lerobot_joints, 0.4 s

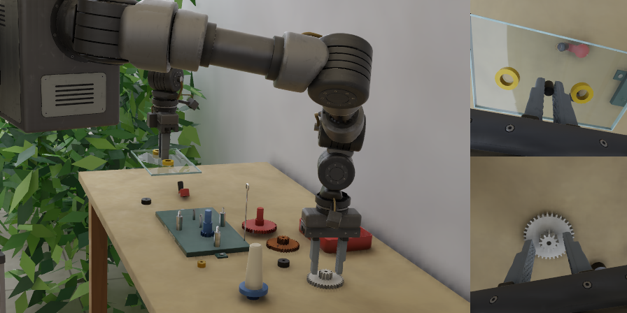R joints 84 37 -122 87 -54 -3 77, 515 -338 31, -1 0 -100, -89 45 1, 40. L joints 95 38 -124 101 -59 -2 -43, 499 313 109, 0 0 -100, -25 -97 0, 13. Torso joints 842. Base. Camera -437 -1348 627, 56 79 -26, 82 -56 5
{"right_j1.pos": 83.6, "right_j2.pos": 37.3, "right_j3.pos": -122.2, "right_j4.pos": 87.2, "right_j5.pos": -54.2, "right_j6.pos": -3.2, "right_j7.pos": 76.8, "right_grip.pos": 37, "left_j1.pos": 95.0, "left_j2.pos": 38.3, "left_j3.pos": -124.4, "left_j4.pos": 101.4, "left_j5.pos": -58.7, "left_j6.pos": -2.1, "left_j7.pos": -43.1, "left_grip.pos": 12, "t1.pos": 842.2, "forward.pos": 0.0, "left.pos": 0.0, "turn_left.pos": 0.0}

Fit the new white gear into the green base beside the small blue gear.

{"right_j1.pos": 82.4, "right_j2.pos": 36.9, "right_j3.pos": -122.2, "right_j4.pos": 86.0, "right_j5.pos": -53.3, "right_j6.pos": -3.5, "right_j7.pos": 76.2, "right_grip.pos": 37, "left_j1.pos": 95.0, "left_j2.pos": 38.3, "left_j3.pos": -124.4, "left_j4.pos": 101.5, "left_j5.pos": -58.7, "left_j6.pos": -2.0, "left_j7.pos": -43.1, "left_grip.pos": 0, "t1.pos": 842.3, "forward.pos": -0.1, "left.pos": 0.0, "turn_left.pos": 0.0}
